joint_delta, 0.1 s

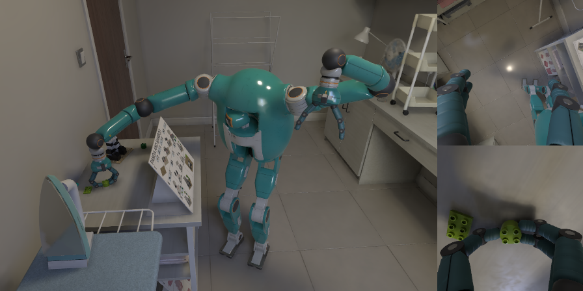R joints 66 65 -46 52 -100 80 25, 558 -512 755, 0 1 -100, -89 45 1, 26, tips 0 -23 130, 12 20 131, -12 20 131. L joints 85 114 -28 117 -62 102 -52, 359 379 1152, 22 0 -97, 0 -100 0, 126, tips 0 75 145, 12 -74 147, -12 -74 147. Torso joints 430. Base. Camera 1335 498 1618, -77 -40 -49, -46 89 -1

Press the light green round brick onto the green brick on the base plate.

R500500500500500500500483t500511493i500490495m500491495 L500501500500500500500500 B500500500
